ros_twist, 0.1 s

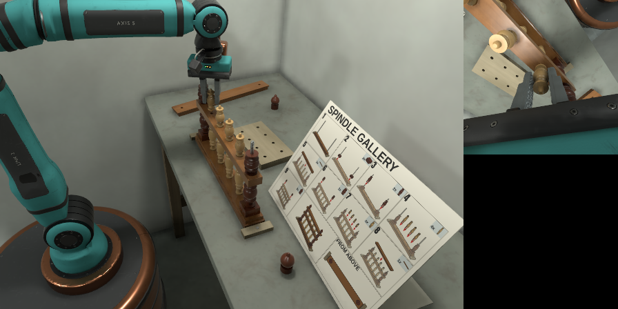R 528 44 207, 0 0 -100, -95 33 0, 24. Camera 413 -864 718, 15 78 -61, 98 -19 0

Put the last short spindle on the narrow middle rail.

twist: {linear: {x: 0.008, y: -0.003, z: -0.024}, angular: {x: 0.00, y: 0.00, z: 0.00}}
gripper: {position: 0.001}
